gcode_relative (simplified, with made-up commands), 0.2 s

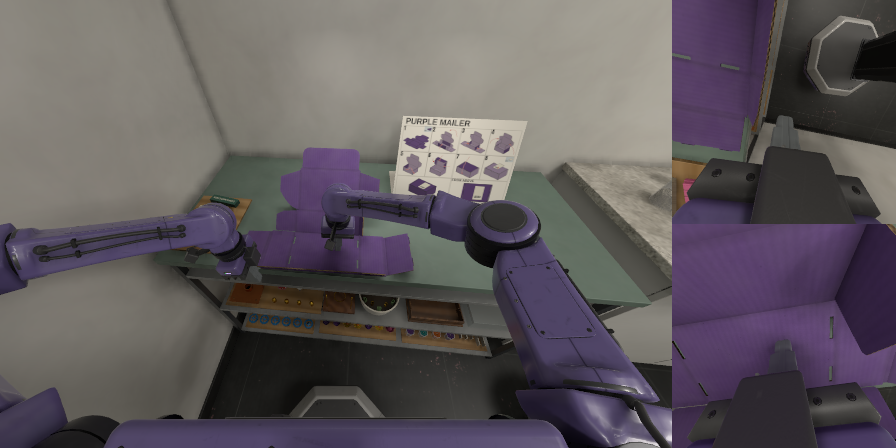R 555 -6 865, 5 0 -100, -5 -100 0, 0. L 411 213 924, -1 -14 -99, -100 5 0, 0. Base. Head 0 49. Camera 126 0 1457, 66 0 -75, 0 -100 0

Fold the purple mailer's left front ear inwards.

T2 G91 G1 X7.2 Y1.4 Z-18.3
